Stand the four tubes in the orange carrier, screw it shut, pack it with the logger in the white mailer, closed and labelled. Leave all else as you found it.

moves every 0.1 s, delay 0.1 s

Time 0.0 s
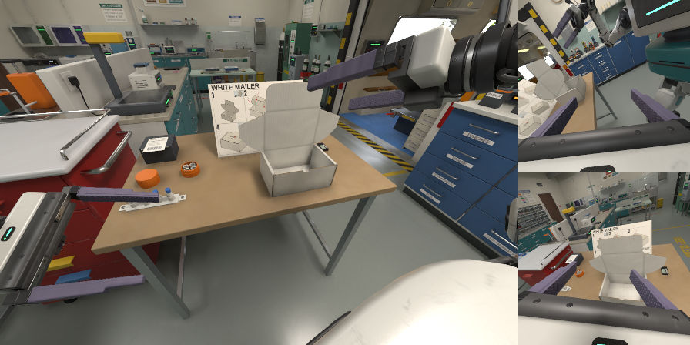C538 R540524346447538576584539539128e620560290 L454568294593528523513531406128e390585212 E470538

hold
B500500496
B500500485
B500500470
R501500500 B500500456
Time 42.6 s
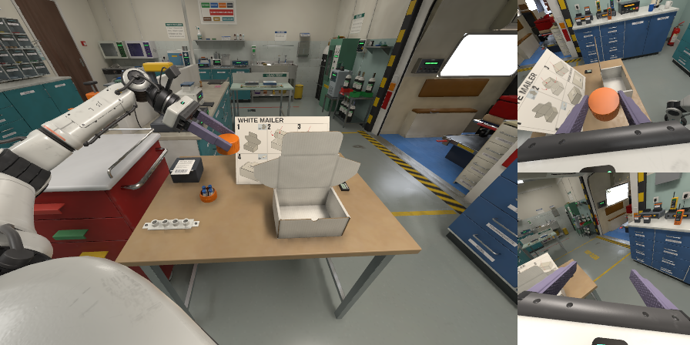C536 R625525242545538581571539442128e609561147 L482559370582557499499500400069e391547310 E535536

L499501501 B528500501
B542500500
L502502502499500500500 B552500500
L501501501 B557500500
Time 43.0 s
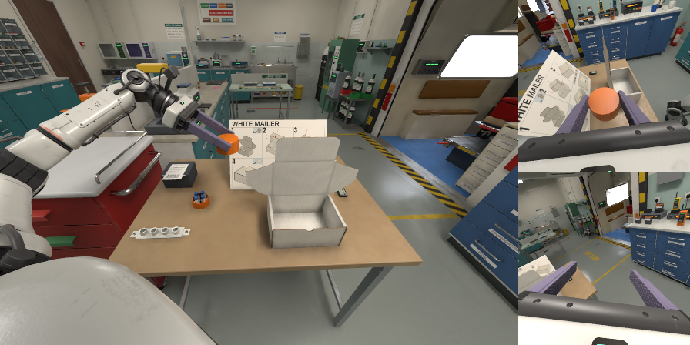C536 R625525242545538581571539442128e607561144 L481559371582557499499500400069e390546307 E535536

B559500500
B556500500
B548500500
B537500500
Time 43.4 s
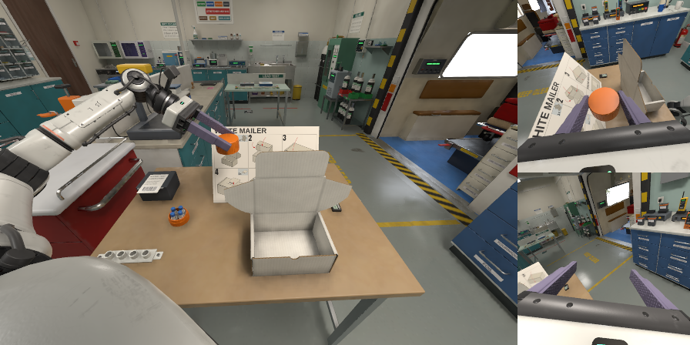C536 R625526242545538581571539442128e607561144 L481559370582557499499500400069e389546307 E535536

B524500500
hold
B503500508
B504500523
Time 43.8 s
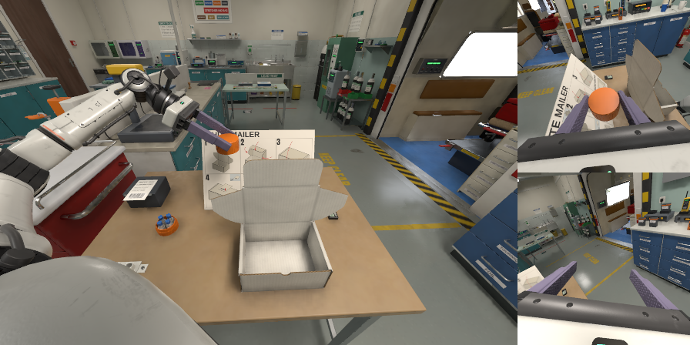C536 R625526242545538581571539442128e609561146 L481560370582557499499500400069e391546310 E535536

R500500502 L499500501 B509500540
B513501553
L498500500 B515501563
B516501568
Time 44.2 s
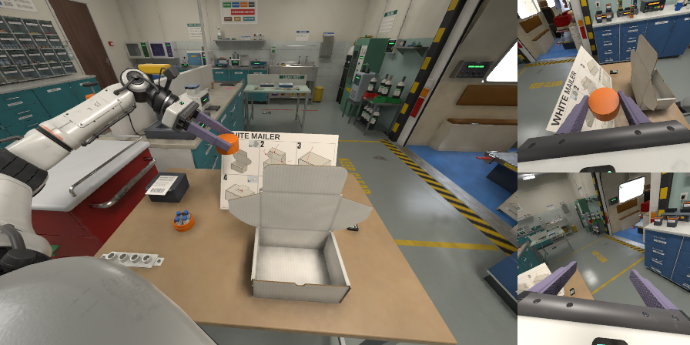C536 R625526242545538581571539442128e607561143 L481559371582557499499500400069e393546311 E535536

B517501568
R500500501 B516501564
B513500556
R499499499 B510500544
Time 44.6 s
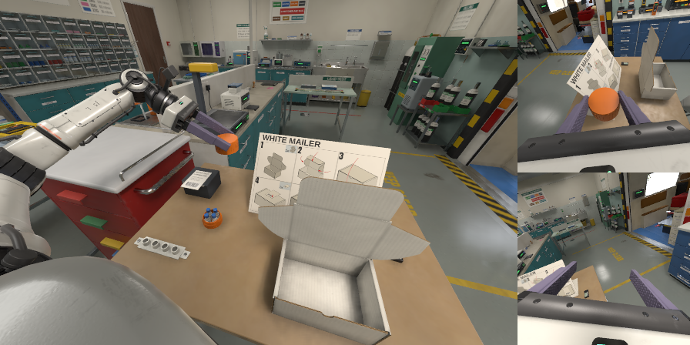C536 R625526243545538581571539442128e607560143 L481559370582557499499500400069e392545310 E535536

B507500529
R500500498 L501500500 B503500513
R500500498 L502500500
hold
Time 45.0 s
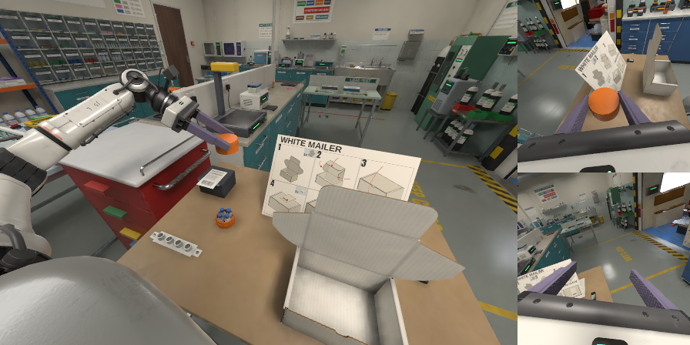C536 R625525242545538581571539442128e609560146 L481560371582557499499500400069e391546309 E535536

hold
hold
L500500500
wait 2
E501506
E505524
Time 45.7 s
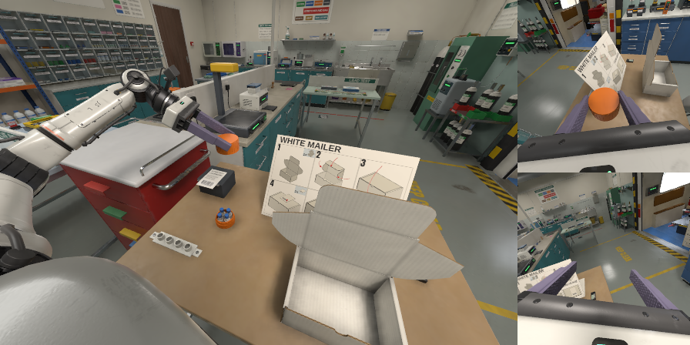C536 R625525242545538581571539442128e609561146 L481559371582557499499500400069e391546310 E535536

E509544
E510551
E507538
hold
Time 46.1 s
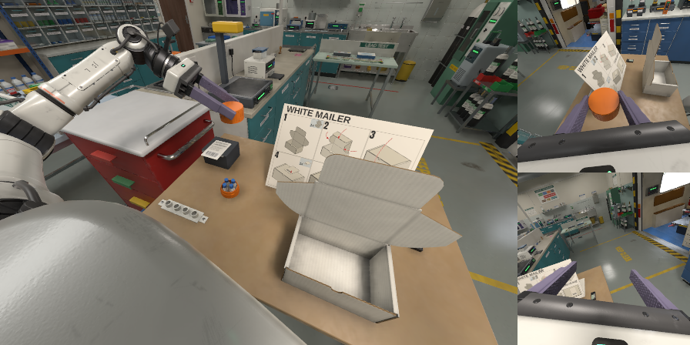C545 R625521240548538579569539439128e607557145 L486555373582557496496500400069e394542315 E537545

hold
hold
hold
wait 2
L512508505500491502500
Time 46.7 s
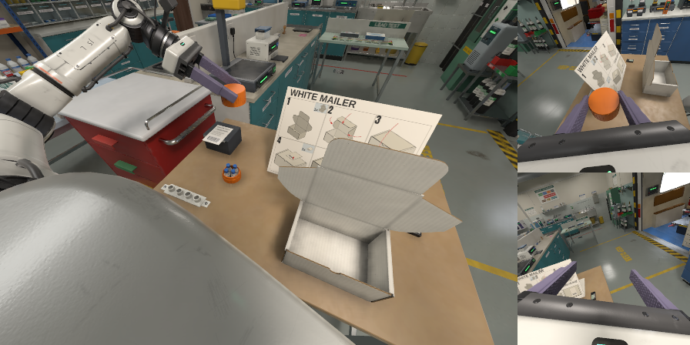C548 R625521240548538579569539439128e606556145 L487554374582557496495500400069e395541316 E537548

L524517510501482504500
L527526512503477505500
L522533511503475505500
L509539505504475503500e489465486
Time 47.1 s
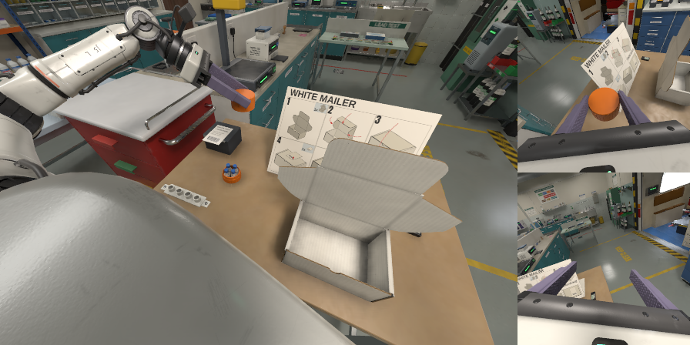C548 R625521240549538579569539439128e606556145 L495561377577562514517502401069e392537314 E537548

L494544499504478501500e490452482
L483542492503484499500e493452481
L478540488502489498500e498462485
L478534487501492497500e497479488
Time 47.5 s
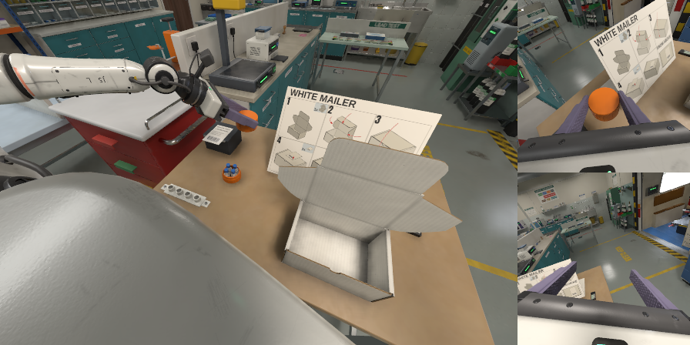C548 R625520240549538579569539439128e606556145 L494579377567562541547508412069e389521308 E537548

L482530486499494497500
L484528486498495497500
L487528486498496497500
L489529486498496497500
